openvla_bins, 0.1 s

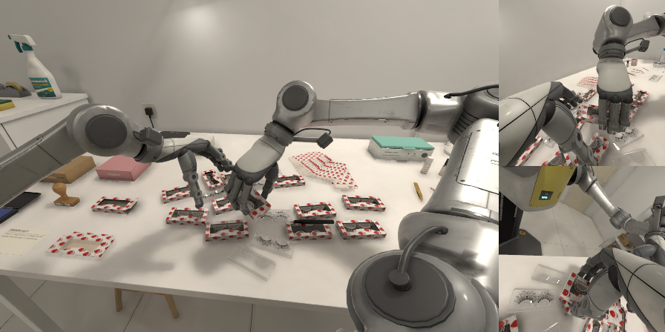R 12 82 477, -6 81 58, -78 32 -54, 48, tips 13 18 134, 25 81 135, 6 82 135, -11 82 131. L -76 38 466, 47 79 40, -40 59 -70, 104, tips 9 10 133, 25 -112 135, 6 -113 135, -11 -113 131. Camera 1190, 0 -86 -51

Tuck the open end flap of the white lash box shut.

128 128 128 128 128 128 81 128 128 128 128 128 128 128 128 128 128 128 128 128 131 131 128 128 128 255 128 128 128 128 128 128 128 128 128 128 128 128
